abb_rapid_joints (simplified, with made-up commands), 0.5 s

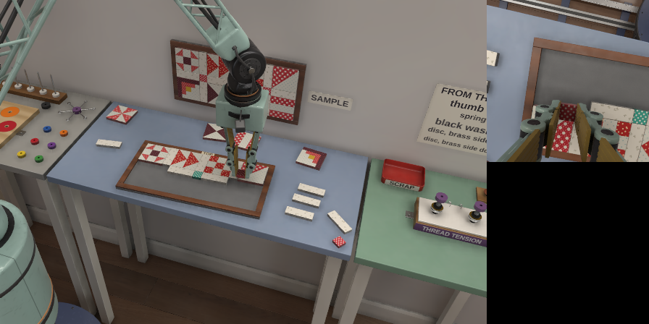R joints 51 31 114 0 33 123, 457 -538 75, 1 -2 -100, -10 100 -2, 24. Torso joints 57. Base. Camera -482 -810 972, 72 20 -67, 30 -95 3
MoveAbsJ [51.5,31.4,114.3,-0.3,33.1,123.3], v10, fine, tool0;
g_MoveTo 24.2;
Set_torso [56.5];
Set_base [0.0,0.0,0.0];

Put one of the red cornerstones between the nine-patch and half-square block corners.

MoveAbsJ [50.9,31.0,116.6,0.1,32.0,125.5], v50, fine, tool0;
g_MoveTo 18.6;
Set_base [0.0,-0.1,0.0];
